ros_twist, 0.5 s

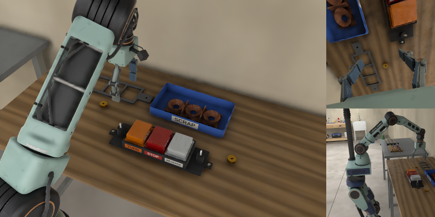R 586 89 983, -1 1 -100, -100 1 1, 113. Base. Camera -139 -317 1660, 69 25 -68, 38 -93 4

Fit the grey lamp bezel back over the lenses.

twist: {linear: {x: 0.173, y: 0.172, z: -0.026}, angular: {x: 0.00, y: 0.00, z: -0.01}}
gripper: {position: 0.113}
cmd_vel: {linear: {x: 0.000, y: 0.000}, angular: {z: 0.000}}
